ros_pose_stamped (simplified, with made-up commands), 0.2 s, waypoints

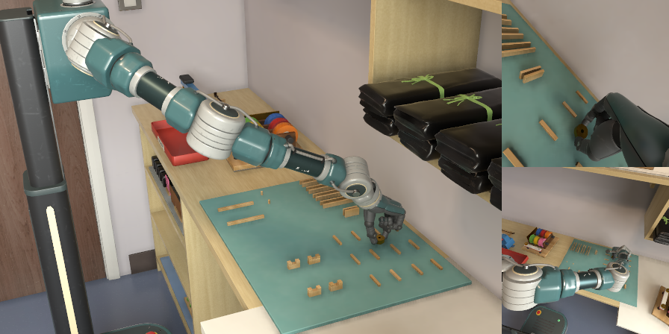R 631 -434 27, 1 0 -100, 96 28 1, 9, tips 15 29 125, 15 64 125, 6 43 68, -9 40 60, -21 39 54. Base. Camera -57 -1569 833, 28 86 -43, 94 -33 -4
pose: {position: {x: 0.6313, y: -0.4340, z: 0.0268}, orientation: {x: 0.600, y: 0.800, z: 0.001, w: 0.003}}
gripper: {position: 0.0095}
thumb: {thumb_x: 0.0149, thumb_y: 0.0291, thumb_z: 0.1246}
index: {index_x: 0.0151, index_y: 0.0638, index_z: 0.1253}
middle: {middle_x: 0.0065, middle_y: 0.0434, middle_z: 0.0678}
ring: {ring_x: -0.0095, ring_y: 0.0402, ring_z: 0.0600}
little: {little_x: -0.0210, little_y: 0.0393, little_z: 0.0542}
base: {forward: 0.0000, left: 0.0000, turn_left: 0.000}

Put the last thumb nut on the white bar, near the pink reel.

pose: {position: {x: 0.6289, y: -0.4264, z: 0.0380}, orientation: {x: 0.588, y: 0.809, z: 0.002, w: 0.002}}
gripper: {position: 0.0000}
thumb: {thumb_x: 0.0161, thumb_y: 0.0384, thumb_z: 0.1217}
index: {index_x: 0.0161, index_y: 0.0542, index_z: 0.1227}
middle: {middle_x: 0.0064, middle_y: 0.0434, middle_z: 0.0652}
ring: {ring_x: -0.0095, ring_y: 0.0402, ring_z: 0.0575}
little: {little_x: -0.0208, little_y: 0.0398, little_z: 0.0532}
base: {forward: 0.0001, left: 0.0000, turn_left: 0.000}
